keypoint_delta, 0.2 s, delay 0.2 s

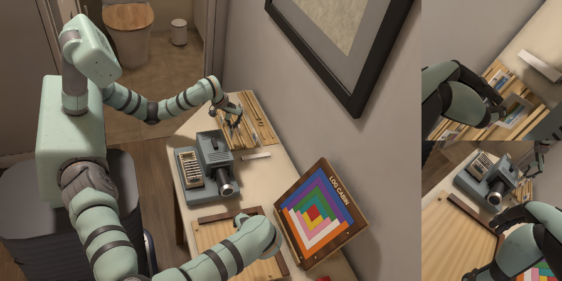R 115 841 478, 0 100 0, -9 0 100, 68, tips 13 -1 104, 18 80 105, 4 79 105. L 125 903 990, 0 100 -1, -98 0 -19, 0, tips 13 -32 104, 18 -44 105, 4 -44 105. Base. Camera 1013, 3 71 71, 100 -5 0

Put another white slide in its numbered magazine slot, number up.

R500500500500500496500500504t500499501i500500500 L483439485498499501499499490t500492498i500505498m500504498 B500500500
